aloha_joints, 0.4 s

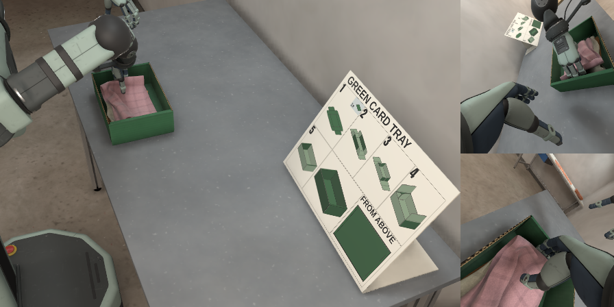R joints 112 -11 58 89 21 -14 -71, 385 186 55, 1 -8 -100, -4 100 -8, 40, tips 13 13 104, 18 66 105, 3 65 105, -10 66 102. L joints 167 31 -30 116 -21 -30 -73, 425 349 170, 1 1 -100, -70 71 0, 79, tips 13 6 104, 17 -85 105, 3 -85 105, -10 -86 102. Torso joints 678. Base. Camera 255 -1129 982, 25 69 -68, 95 -32 2
[2.913, 0.539, -0.523, 2.017, -0.368, -0.524, -1.274, 0.98, 0.013, 0.006, 0.104, 0.017, -0.085, 0.105, 0.003, -0.085, 0.105, -0.010, -0.086, 0.102, 1.956, -0.191, 1.016, 1.545, 0.364, -0.249, -1.239, 0.50, 0.013, 0.013, 0.104, 0.018, 0.066, 0.105, 0.003, 0.065, 0.105, -0.010, 0.066, 0.102, 0.678, 0.000, 0.000, 0.000]

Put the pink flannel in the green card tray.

[2.914, 0.538, -0.522, 2.018, -0.368, -0.524, -1.274, 0.98, 0.013, 0.007, 0.105, 0.017, -0.086, 0.105, 0.003, -0.085, 0.105, -0.011, -0.086, 0.102, 1.972, -0.167, 1.036, 1.559, 0.351, -0.258, -1.232, 0.50, 0.012, 0.013, 0.104, 0.018, 0.066, 0.105, 0.003, 0.066, 0.105, -0.010, 0.066, 0.102, 0.678, 0.000, 0.000, 0.000]
